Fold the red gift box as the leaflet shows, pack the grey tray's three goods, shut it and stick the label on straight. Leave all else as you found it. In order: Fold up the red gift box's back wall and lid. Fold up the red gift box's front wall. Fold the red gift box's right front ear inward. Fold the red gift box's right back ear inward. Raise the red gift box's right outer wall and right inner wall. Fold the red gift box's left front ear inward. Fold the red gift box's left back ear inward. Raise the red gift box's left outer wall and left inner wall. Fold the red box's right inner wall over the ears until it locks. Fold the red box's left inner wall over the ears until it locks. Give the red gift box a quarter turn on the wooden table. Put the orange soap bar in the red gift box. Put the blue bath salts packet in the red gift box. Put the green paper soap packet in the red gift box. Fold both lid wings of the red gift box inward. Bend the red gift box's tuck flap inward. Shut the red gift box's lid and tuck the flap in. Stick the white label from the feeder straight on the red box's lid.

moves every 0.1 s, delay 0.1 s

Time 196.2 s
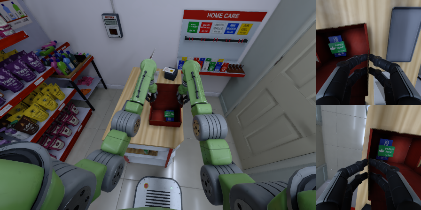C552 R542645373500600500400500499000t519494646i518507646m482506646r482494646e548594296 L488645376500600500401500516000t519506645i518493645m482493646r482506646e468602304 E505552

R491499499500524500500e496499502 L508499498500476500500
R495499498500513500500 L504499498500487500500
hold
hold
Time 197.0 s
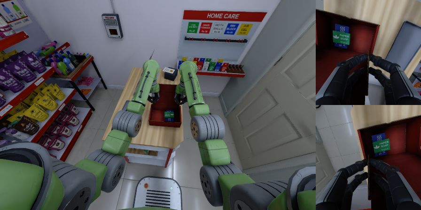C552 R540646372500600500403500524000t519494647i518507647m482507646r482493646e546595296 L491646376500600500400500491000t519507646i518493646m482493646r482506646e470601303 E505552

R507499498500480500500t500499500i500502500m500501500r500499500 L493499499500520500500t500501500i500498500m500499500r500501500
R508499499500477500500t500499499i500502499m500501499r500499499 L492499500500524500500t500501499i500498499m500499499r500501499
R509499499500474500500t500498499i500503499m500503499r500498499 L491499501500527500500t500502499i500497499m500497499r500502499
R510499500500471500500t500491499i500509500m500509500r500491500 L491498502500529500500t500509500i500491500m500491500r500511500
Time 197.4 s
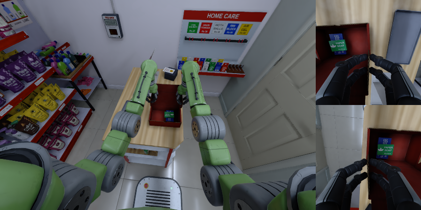C552 R543646372500600500400500495003t519490647i518509647m482509646r482491646e547596296 L488646376500600500402500521003t519510646i518491645m482491646r482509646e469603304 E505552

R510498501500469500500t500485499i500512500m500513500r500486500 L490497503500531500500t500514500i500488501m500488501r500516500
R509489502500471500500t500486499r500489500 L491489503500529500500t500514500r500512500
R508479501500476500500t500495500i500506500m500506500r500494500 L492479502500524500500t500506501i500494501r500505501
R505470500500484500500t500501501 L494470501500515500500t500500501
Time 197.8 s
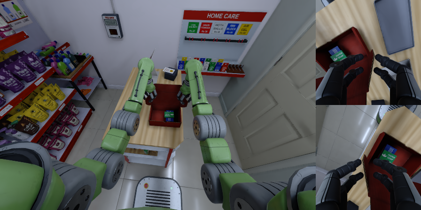C552 R547643373500600500411500454029t519475646i518520646m482521646r482479646e549597297 L484643378500600500419500559029t519524646i518480646m482480646r482522646e467603305 E505552

R503469499500492500500 L497469500500508500500m500499500r500499500
R501478499 L499478499t500498500
hold
R500499499500500500500
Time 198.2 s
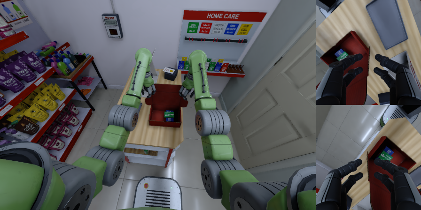C552 R548633374500600500417500445028t519478647i518522646m482522646r482478646e550591299 L483633379500600500426500568028t519523647i518479647m482478647r482522646e467596307 E505552

hold
hold
R502499497499507503500 L492504491498495495500
R504498496497515506500 L483510482495490490500
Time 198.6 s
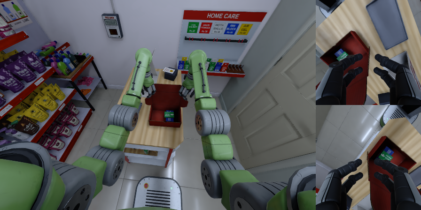C552 R548633374499600500417499445028t519478647i518522646m482522646r482478646e550590299 L483634379501600500426501567028t519522647i518479647m482478647r482522646e467596307 E505552

R506498495496524510500 L475517474493484485500
R507498494495530512500e516493503 L472523470491480481500
R509498493494532513500e518500501 L479532472490478479500
R510498494494532514500e518504500 L490540477490477480500
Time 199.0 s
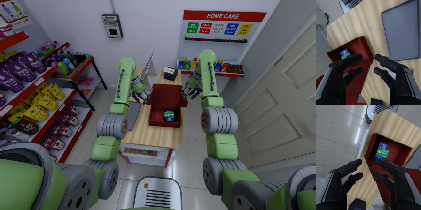C552 R550634372484599496404483479028t519478647i518522646m482522646r482478646e554587299 L474642368524597493415525546028t519522647i518479647m482478647r482522646e457600299 E504552

R512498499494532514500e511504500 L503547484491478482500e486522480
R514495505493532513500 L512550488492480483500
R516490513492532513500e520496512 L516548491495484487500e496514491
R514491516490531514500e521496518 L516543493496488490500
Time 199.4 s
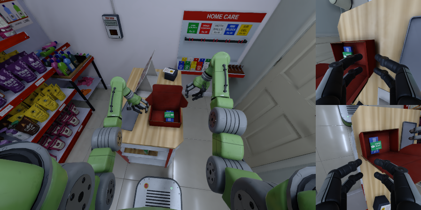C552 R555632374464593499410466526028t519478647i518522646m482522646r482478646e562588299 L477662362551586493415551515028t519522647i518479647m482478647r482522646e450610290 E505552

R507490514486529514500 L516534496498493494500
R500493508482527514500 L516529496
R496493505481526513500 L514520497501499500500
R495495503480525513500 L510517496e504514499
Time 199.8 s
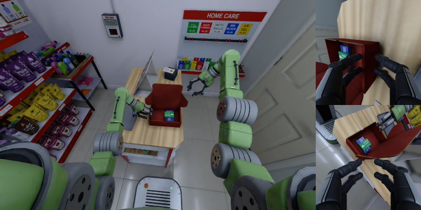C552 R557627379446584497437461567028t519478647i518522646m482522646r482478646e569581305 L483674361557582495419558506029t519522647i518477647m482477647r482522646e450616287 E505552

R495495502480525514500 L505508498
R495495502480526514500
R494495502481525514500
R492495501482524513500
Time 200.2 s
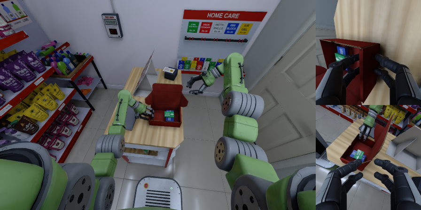C552 R554625381429571497473476593028t519478647i518522646m482522646r482478646e574578308 L485677361557582496418557506029t519522647i518478647m482478647r482522646e451619286 E505552

R486496501484521511500
R479497502487517509500
R471497502491512507500
R464498502494508505500
